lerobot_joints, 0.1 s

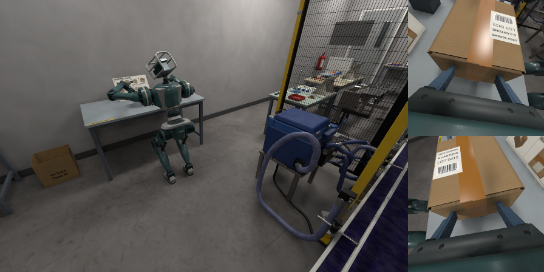R joints 63 39 -39 83 -76 89 -52, 529 -147 893, 1 75 -66, 100 -1 0, 90. L joints 89 49 -83 82 -49 70 -63, 530 150 893, 0 -75 -66, -100 1 0, 90. Torso joints 230. Base. Camera -1537 622 1503, 71 -48 -51, -56 -83 0
{"right_j1.pos": 62.5, "right_j2.pos": 39.0, "right_j3.pos": -39.4, "right_j4.pos": 82.9, "right_j5.pos": -76.3, "right_j6.pos": 88.9, "right_j7.pos": -51.7, "right_grip.pos": 82, "left_j1.pos": 88.8, "left_j2.pos": 49.1, "left_j3.pos": -83.3, "left_j4.pos": 81.9, "left_j5.pos": -49.5, "left_j6.pos": 70.5, "left_j7.pos": -63.5, "left_grip.pos": 82, "t1.pos": 229.6, "forward.pos": 0.0, "left.pos": 0.0, "turn_left.pos": 0.0}

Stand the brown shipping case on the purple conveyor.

{"right_j1.pos": 62.1, "right_j2.pos": 38.4, "right_j3.pos": -39.2, "right_j4.pos": 83.8, "right_j5.pos": -75.7, "right_j6.pos": 87.8, "right_j7.pos": -51.4, "right_grip.pos": 82, "left_j1.pos": 88.6, "left_j2.pos": 49.0, "left_j3.pos": -82.9, "left_j4.pos": 83.1, "left_j5.pos": -49.0, "left_j6.pos": 68.7, "left_j7.pos": -62.7, "left_grip.pos": 81, "t1.pos": 230.0, "forward.pos": -3.8, "left.pos": 2.5, "turn_left.pos": 0.7}
